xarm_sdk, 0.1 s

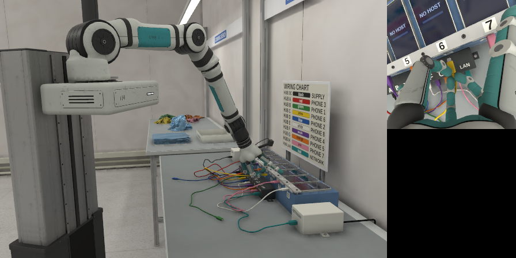R 476 563 944, 41 21 -89, -71 -54 -46, 10, tips 0 -12 132, 112 -36 130, 9 11 133, -9 9 133, -109 -36 133. Base. Camera 578 -819 1366, -27 95 -16, 96 27 -3
arm.set_servo_cartesian([476.3, 563.1, 943.8, -152.7, -4.3, -55.3])
arm.set_gripper_position(52)
arm.move_thumb(0.0, -12.0, 132.3)
arm.move_index(112.0, -36.0, 130.2)
arm.move_middle(8.7, 10.8, 133.4)
arm.move_ring(-8.8, 9.2, 133.0)
arm.move_little(-108.8, -35.7, 132.8)
base.move(0.0, 0.0, 0.0)

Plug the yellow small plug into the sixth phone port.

arm.set_servo_cartesian([478.2, 563.8, 943.0, -152.7, -4.3, -54.5])
arm.set_gripper_position(47)
arm.move_thumb(0.0, -11.5, 132.2)
arm.move_index(112.3, -36.2, 128.6)
arm.move_middle(7.0, 9.7, 132.2)
arm.move_ring(-6.3, 11.1, 132.3)
arm.move_little(-112.7, -37.1, 128.8)
base.move(-0.3, 0.0, 0.0)
